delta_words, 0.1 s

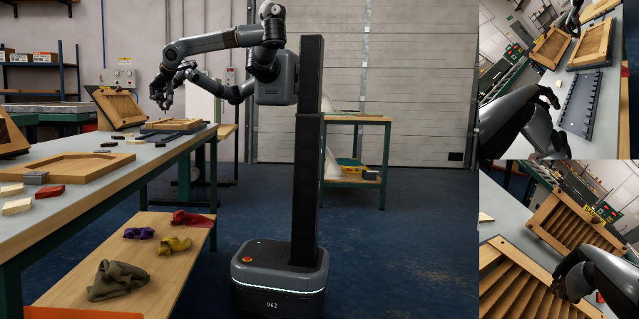R -378 83 2057, 1 100 0, -100 1 8, 5, tips 16 35 123, 24 58 126, 6 55 124, -14 43 57. L -294 56 1562, 0 100 0, 69 0 -72, 26, tips 17 -17 108, 27 -75 109, 6 -43 74, -13 -41 66. Base. Camera 1051, 0 17 99, 100 -2 0

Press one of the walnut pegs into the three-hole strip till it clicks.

R left 17 near 51 tipaway 0 close 5t502512496i499490497m500498499r500500500 L right 0 tipaway 0 close 1t500501500i500500500m500500500r500500500 B500500500
